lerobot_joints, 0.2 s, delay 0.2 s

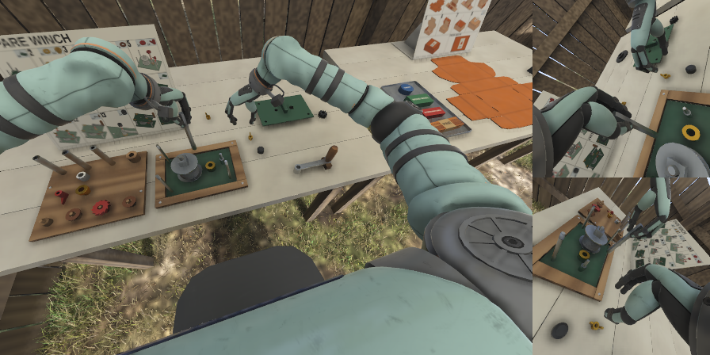R joints 68 45 -46 89 108 -81 3, 547 -83 116, 0 0 -100, 34 94 0, 37, tips 12 14 104, 20 64 105, 5 64 105. L joints 80 53 -60 107 87 -81 66, 536 76 158, 0 0 -100, -86 50 0, 4, tips 13 -31 104, 20 -46 105, 5 -48 105. Torso joints 241. Base. Camera 130 -21 500, 47 -17 -87, -28 -96 4
{"right_j1.pos": 68.0, "right_j2.pos": 44.9, "right_j3.pos": -45.9, "right_j4.pos": 89.4, "right_j5.pos": 108.4, "right_j6.pos": -81.0, "right_j7.pos": 2.8, "right_grip.pos": 46, "right_thumb_x.pos": 12.3, "right_thumb_y.pos": 14.5, "right_thumb_z.pos": 104.2, "right_index_x.pos": 20.2, "right_index_y.pos": 63.6, "right_index_z.pos": 105.4, "right_middle_x.pos": 5.3, "right_middle_y.pos": 64.0, "right_middle_z.pos": 105.0, "left_j1.pos": 80.3, "left_j2.pos": 52.7, "left_j3.pos": -60.2, "left_j4.pos": 106.7, "left_j5.pos": 86.7, "left_j6.pos": -81.0, "left_j7.pos": 65.9, "left_grip.pos": 5, "left_thumb_x.pos": 13.0, "left_thumb_y.pos": -30.9, "left_thumb_z.pos": 103.8, "left_index_x.pos": 20.2, "left_index_y.pos": -46.4, "left_index_z.pos": 105.4, "left_middle_x.pos": 5.3, "left_middle_y.pos": -48.5, "left_middle_z.pos": 105.0, "t1.pos": 241.5, "forward.pos": 0.0, "left.pos": 0.0, "turn_left.pos": 0.0}

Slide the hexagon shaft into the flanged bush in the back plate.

{"right_j1.pos": 68.1, "right_j2.pos": 44.8, "right_j3.pos": -46.0, "right_j4.pos": 89.3, "right_j5.pos": 108.4, "right_j6.pos": -80.9, "right_j7.pos": 2.7, "right_grip.pos": 46, "right_thumb_x.pos": 12.4, "right_thumb_y.pos": 14.6, "right_thumb_z.pos": 104.2, "right_index_x.pos": 20.6, "right_index_y.pos": 64.1, "right_index_z.pos": 105.1, "right_middle_x.pos": 5.2, "right_middle_y.pos": 64.0, "right_middle_z.pos": 105.0, "left_j1.pos": 82.1, "left_j2.pos": 52.1, "left_j3.pos": -62.5, "left_j4.pos": 117.7, "left_j5.pos": 85.3, "left_j6.pos": -85.9, "left_j7.pos": 79.7, "left_grip.pos": 0, "left_thumb_x.pos": 14.7, "left_thumb_y.pos": -42.9, "left_thumb_z.pos": 99.3, "left_index_x.pos": 18.4, "left_index_y.pos": -39.3, "left_index_z.pos": 103.4, "left_middle_x.pos": 5.0, "left_middle_y.pos": -41.5, "left_middle_z.pos": 101.9, "t1.pos": 241.5, "forward.pos": 0.0, "left.pos": 0.1, "turn_left.pos": 0.0}
